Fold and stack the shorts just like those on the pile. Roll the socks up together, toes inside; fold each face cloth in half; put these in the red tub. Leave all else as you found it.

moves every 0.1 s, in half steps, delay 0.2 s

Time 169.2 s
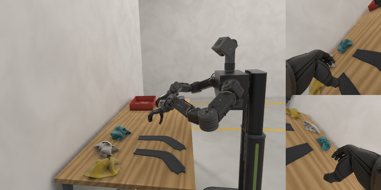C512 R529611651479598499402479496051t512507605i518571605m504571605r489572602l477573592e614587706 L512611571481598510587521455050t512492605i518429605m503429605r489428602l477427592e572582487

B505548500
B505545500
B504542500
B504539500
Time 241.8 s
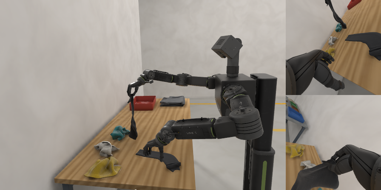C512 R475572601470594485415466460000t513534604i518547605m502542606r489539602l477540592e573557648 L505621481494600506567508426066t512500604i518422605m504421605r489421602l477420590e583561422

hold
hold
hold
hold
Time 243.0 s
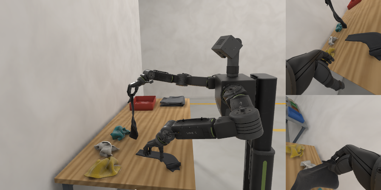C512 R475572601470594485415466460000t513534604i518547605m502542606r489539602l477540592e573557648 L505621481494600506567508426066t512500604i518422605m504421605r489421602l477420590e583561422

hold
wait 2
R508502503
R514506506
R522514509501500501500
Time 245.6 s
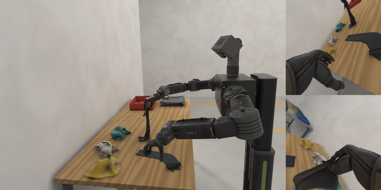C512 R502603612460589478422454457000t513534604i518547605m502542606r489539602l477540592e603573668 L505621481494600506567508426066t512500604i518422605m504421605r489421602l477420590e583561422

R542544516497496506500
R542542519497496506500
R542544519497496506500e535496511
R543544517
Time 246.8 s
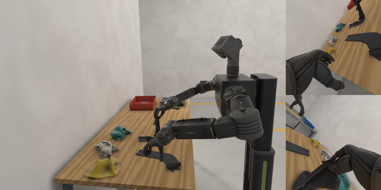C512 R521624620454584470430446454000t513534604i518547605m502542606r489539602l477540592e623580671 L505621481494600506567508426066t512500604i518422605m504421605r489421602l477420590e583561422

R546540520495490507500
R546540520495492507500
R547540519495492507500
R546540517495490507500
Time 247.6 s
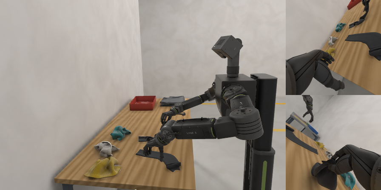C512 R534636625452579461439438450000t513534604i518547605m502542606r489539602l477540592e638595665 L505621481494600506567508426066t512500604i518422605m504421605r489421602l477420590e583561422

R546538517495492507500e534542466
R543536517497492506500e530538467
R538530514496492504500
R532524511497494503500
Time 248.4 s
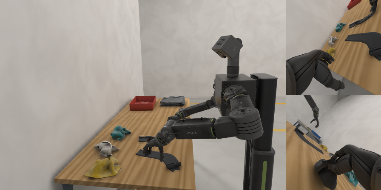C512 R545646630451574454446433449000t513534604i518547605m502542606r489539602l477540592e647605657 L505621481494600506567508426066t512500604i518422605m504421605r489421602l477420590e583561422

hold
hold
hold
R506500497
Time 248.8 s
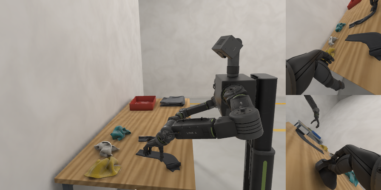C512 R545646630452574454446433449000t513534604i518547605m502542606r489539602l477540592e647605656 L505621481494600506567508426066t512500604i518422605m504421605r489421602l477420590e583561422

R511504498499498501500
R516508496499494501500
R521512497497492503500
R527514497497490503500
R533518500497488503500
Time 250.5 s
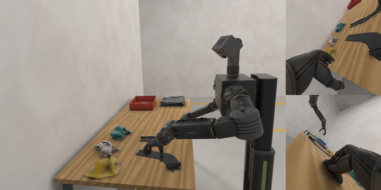C512 R559655631457571444457429444000t513534604i518547605m502542606r489539602l477540592e650608653 L505621481494600506567508426066t512500604i518422605m504421605r489421602l477420590e583561422

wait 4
R500498500t500509497i499495498m501497498r500502500l499502500
R500496500t500500499i500501499m501504499r500507500l498510501
Rt499497500i500501500m501506499l499511501
Rt499489501i500507501m501511500r500513501l500512500
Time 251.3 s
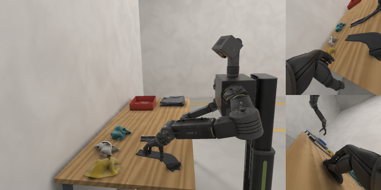C512 R559655631457571444457429444000t513534604i518548605m503544606r489541602l476543592e650608653 L505621481494600506567508426066t512500604i518422605m504421605r489421602l477420590e583561422

R503496500t499492501i500504501m500507500r500507500l501506499
R506496503t500490501i500508500m500509500r500510500l500507499
R507494507t500498500i500502500m500502500r500504500l501503500
R509494510t500495500i500506500m500505500r500507500l500507500
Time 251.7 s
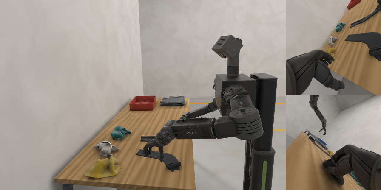C512 R559654631457571444457429444016t512525604i518553606m503553605r489552602l476554592e650608653 L505621481494600506567508426066t512500604i518422605m504421605r489421602l477420590e583561422

R511494512t500498500i500502500m500502500r500503500l501503500
R512496513t500494500i500505500m500506500r500506500l500506500
R512496513t500498500i500501500m500502500r500502500l500502500
R516494518t500495500i500505500m500505500r500505500l500505500
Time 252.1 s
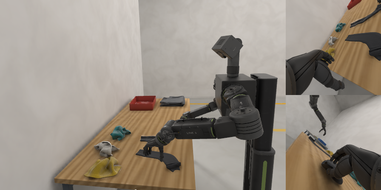C512 R561654633457571444457429444024t512521604i518558605m503558605r489558602l477560592e651607654 L505621481494600506567508426066t512500604i518422605m504421605r489421602l477420590e583561422

R519492523t500498500i500502500m500501500r500502500l500502500
R522490526t500495500i500505500m500504500r500504500l500504500
R524490529t500498500i500502500m500502500r500502500l500502500
R524490529t500496500i500504500m500504500r500504500l500504500
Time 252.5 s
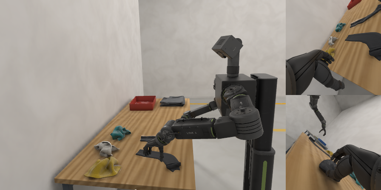C512 R563653636457571444457429444032t512517604i518562605m503562605r489562602l477564592e652606654 L505621481494600506567508426066t512500604i518422605m504421605r489421602l477420590e583561422

R523490528501498499500t500498500i500502500m500502500r500502500l500502500
R516476520506496495500t500496500i500503500m500503500r500503500l500503500
R509462510512494492500t500498500
R503450503515492489500t500497500i500503500m500503500r500503500l500503500
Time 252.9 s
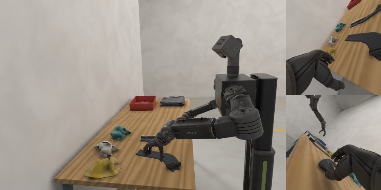C512 R566651641458571444457430443039t512514604i518565605m503565605r489565602l477567592e654603656 L505621481494600506567508426066t512500604i518422605m504421605r489421602l477420590e583561422

R501444499516490488500
R500442497516488488500t501496500i500503500m500503500r500503500l500503500
R500444497515488489500
R500460497512492492500r500502500
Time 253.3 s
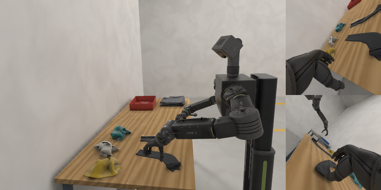C512 R567643641465578449456438435045t512511604i518568605m503568605r489568602l477570592e655595661 L505621481494600506567508426066t512500604i518422605m504421605r489421602l477420590e583561422

hold
R501490499
hold
hold
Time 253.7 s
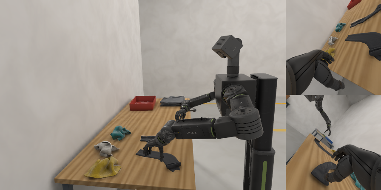C512 R567639641470582452456443431048t513509604i518569605m503569605r489570602l477572592e655590664 L505621481494600506567508426066t512500604i518422605m504421605r489421602l477420590e583561422

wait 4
R501498499
hold
hold
R501500499
R499506493497500500500
R494514484494502497500
R487524471489504494500e488538484
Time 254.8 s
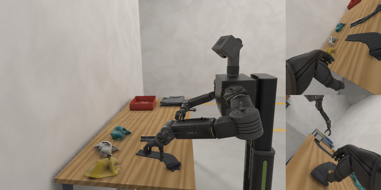C512 R567638641470582451456443431048t513509604i518569605m503569605r489570602l477572592e655590664 L505621481494600506567508426066t512500604i518422605m504421605r489421602l477420590e583561422

R477536451485504492500
R465544429479502489500
R449550400475500488500
R432546370472494485500
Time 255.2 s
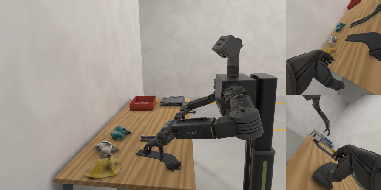C512 R564643634472579446452440436049t513509604i518569605m503569605r489570602l477572592e652597661 L505621481494600506567508426066t512500604i518422605m504421605r489421602l477420590e583561422

R413538335471488483500
R401522301472478485500e375590438
R392502268477468486500e347578431
R394478244484456488500e322558425
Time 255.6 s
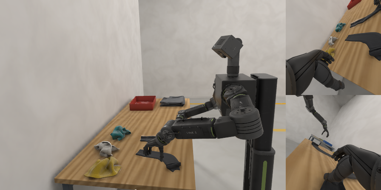C512 R552650611482572433450435443049t513509604i518569605m503569605r489570602l477572592e639611653 L505621481494600506567508426066t512500604i518422605m504421605r489421602l477420590e583561422

R404456227495448491500e302532418
R424440222507442496500e291502412
R446432229522440504500e290472408
R471434250536440510500e296442405
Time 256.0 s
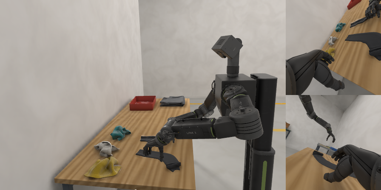C512 R537646570505568427461434436049t513509604i518569605m503570605r489570602l477572592e610619640 L505621481494600506567508426066t512500604i518422605m504421605r489421602l477420590e583561422

R492442279547442516500e309414404
R505458313556448522500e328394405
R509474353561456528500e352382408
R509488391562464532500e378378411
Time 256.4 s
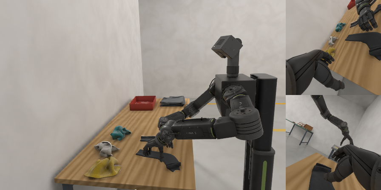C512 R534637533521582447489449415049t513509604i518569605m503570605r489570602l477572592e579608625 L505621481494600506567508426066t512500604i518422605m504421605r489421602l477420590e583561422

R502498425559472535500e404382420
R496504452552478533500e428394428
R491506473544484530500e447408440
R491504487536488524500e464426452
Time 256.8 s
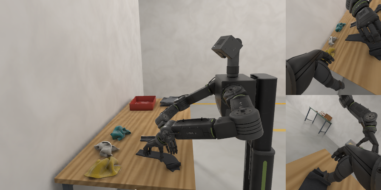C512 R534637519512597480512478403049t513509604i518569605m503570605r489570602l477572592e563590613 L505621481494600506567508426066t512500604i518422605m504421605r489421602l477420590e583561422

R492502494525492518500e476448465
R494500500515496511500
R499500501
R501498501503500503500
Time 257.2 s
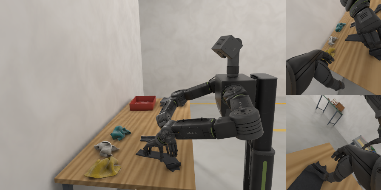C512 R532638518502600496518496402049t513509604i518569605m503570605r489570602l477572592e558581607 L505621481494600506567508426066t512500604i518422605m504421605r489421602l477420590e583561422

hold
hold
hold
hold
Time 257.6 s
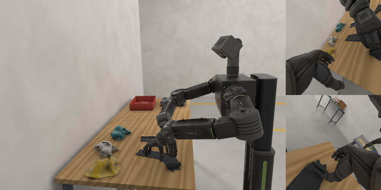C512 R532638518501600498518498402049t513509604i518569605m503570605r489570602l477572592e557580606 L505621481494600506567508426066t512500604i518422605m504421605r489421602l477420590e583561422

hold
R503498503
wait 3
R503504503i500501500m500501500r500501500l500501500
R504510502t500498500i500503500m500503500r500503500l500503500
R506518503t500497500l500502500
R506524503l500502500
R506532503t500496500i500504500m500504500r500504500l500503499
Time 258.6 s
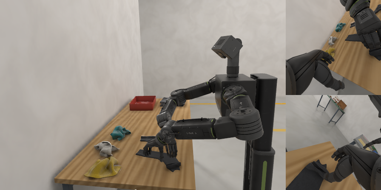C512 R532639518501600498518497402051t513508604i518571606m503571605r489572602l476574592e558581606 L505621481494600506567508426066t512500604i518422605m504421605r489421602l477420590e583561422

R507538502t500498500i500503500m500503500r500502500l500502499
R506542500t500496500i500504500m500505500r500504500l500504499
R504546502m500503500
R504546502
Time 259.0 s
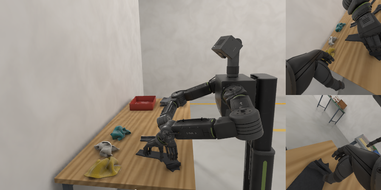C512 R532644518501600498518497402058t513504604i518575606m503575605r489575602l477576592e559584606 L505621481494600506567508426066t512500604i518422605m504421605r489421602l477420590e583561422

R504546502
R503540503
R503536503
R501528501
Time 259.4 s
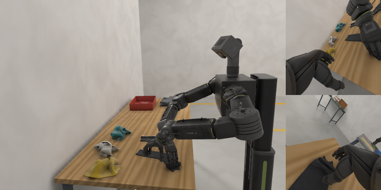C512 R532652518501600498519497402063t513502604i518577606m503577605r489577602l477578591e560589604 L505621481494600506567508426066t512500604i518422605m504421605r489421602l477420590e583561422

R503522500e513526491
hold
hold
hold
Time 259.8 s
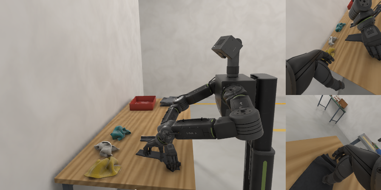C512 R532656518501600498518498402063t513502604i518577606m503577605r489577602l477578591e562592603 L505621481494600506567508426066t512500604i518422605m504421605r489421602l477420590e583561422

R501500501
hold
hold
hold
R503500503
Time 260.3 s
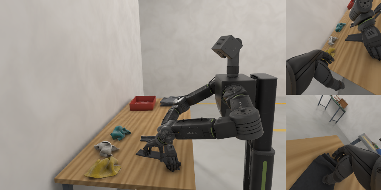C512 R532657518501600498518497402063t513502604i518577606m503577605r489577602l477578591e562593603 L505621481494600506567508426066t512500604i518422605m504421605r489421602l477420590e583561422

R503502503
hold
R503502500
R503502500
R503504500t500502500i500498500m500498500r500498500l500499500
Rt500506500r500495500l500496501
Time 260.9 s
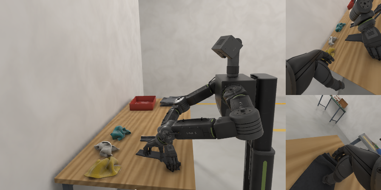C512 R532658518501600498518497402063t513502604i518577606m503577605r489577602l477578591e562593602 L505621481494600506567508426066t512500604i518422605m504421605r489421602l477420590e583561422

R503504503t500503500i500499500r500498500l500498501
Rt500503500r500495500l500498500
R503502500t500510500i500496500m500497500r500496500l500499499
Rt501516500i499492500m500495500
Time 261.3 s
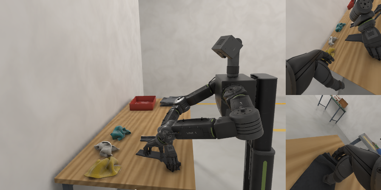C512 R532658518501600498518498402060t513503604i518575606m503576605r489574602l477573592e562593602 L505621481494600506567509426066t512500604i518422605m504421605r489421602l477420590e583561422

Rt501519499i499491500m500495500r500497500l500499500
Rt501518498i500491499m500494499r500496500l500497500
Rt501515497i500491499m500493499r500493500l500494500
Rt500507499m500493499r500492500l500492500
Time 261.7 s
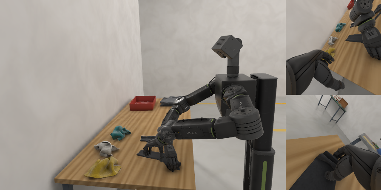C512 R532658518501600498518498402037t513519604i517566605m503570605r489569602l477571592e562593602 L505621481494600506567508426066t512500604i518422605m504421605r489421602l477420590e583561422

Rt500501500i500497500m500495500r500493500l499494500
Rt500496501i500501500r500497500l500498500
R503500503t499491502i500504501m500501501r500502500l500502500
Rt499488502i500505501m500503501r500505500l500505500
